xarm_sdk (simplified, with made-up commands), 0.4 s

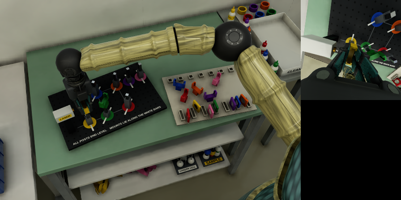R 752 269 940, 0 1 -100, -3 -100 -1, 17. Camera 82 354 1849, 51 -27 -81, -49 -87 -1
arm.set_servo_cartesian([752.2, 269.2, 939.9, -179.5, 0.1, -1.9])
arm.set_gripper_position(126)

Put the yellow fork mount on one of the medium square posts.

arm.set_servo_cartesian([752.6, 269.0, 931.7, -179.5, 0.1, -2.0])
arm.set_gripper_position(93)
